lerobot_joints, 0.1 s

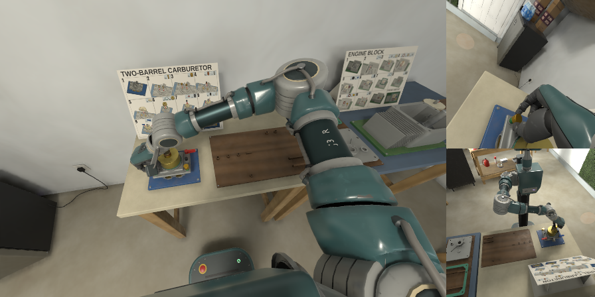R joints 97 14 -108 105 78 -37 20, 431 187 77, 4 1 -100, 20 98 2, 4, tips 13 33 125, 18 59 126, 7 45 69, -10 41 62, -21 40 56. Torso joints 677. Base. Head -10 52. Camera 128 -14 543, 60 -11 -79, -17 -98 0
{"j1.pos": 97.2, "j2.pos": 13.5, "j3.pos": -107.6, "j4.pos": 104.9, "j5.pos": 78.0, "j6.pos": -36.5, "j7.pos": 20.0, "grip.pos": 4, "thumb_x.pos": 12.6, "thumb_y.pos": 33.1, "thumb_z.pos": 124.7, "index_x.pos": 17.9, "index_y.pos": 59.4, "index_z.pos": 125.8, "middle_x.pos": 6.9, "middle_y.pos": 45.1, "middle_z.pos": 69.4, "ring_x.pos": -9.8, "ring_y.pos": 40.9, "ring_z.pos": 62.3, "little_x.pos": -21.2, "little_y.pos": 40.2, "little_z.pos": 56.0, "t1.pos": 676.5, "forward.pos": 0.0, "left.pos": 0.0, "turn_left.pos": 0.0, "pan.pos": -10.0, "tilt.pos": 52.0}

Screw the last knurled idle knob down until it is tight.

{"j1.pos": 97.3, "j2.pos": 13.5, "j3.pos": -107.7, "j4.pos": 104.9, "j5.pos": 78.0, "j6.pos": -36.6, "j7.pos": 20.1, "grip.pos": 0, "thumb_x.pos": 17.6, "thumb_y.pos": 38.1, "thumb_z.pos": 123.2, "index_x.pos": 16.3, "index_y.pos": 55.1, "index_z.pos": 124.3, "middle_x.pos": 6.9, "middle_y.pos": 45.1, "middle_z.pos": 68.6, "ring_x.pos": -9.8, "ring_y.pos": 40.8, "ring_z.pos": 61.6, "little_x.pos": -20.8, "little_y.pos": 40.2, "little_z.pos": 56.0, "t1.pos": 676.5, "forward.pos": 0.1, "left.pos": -0.1, "turn_left.pos": 0.0, "pan.pos": -10.0, "tilt.pos": 52.0}
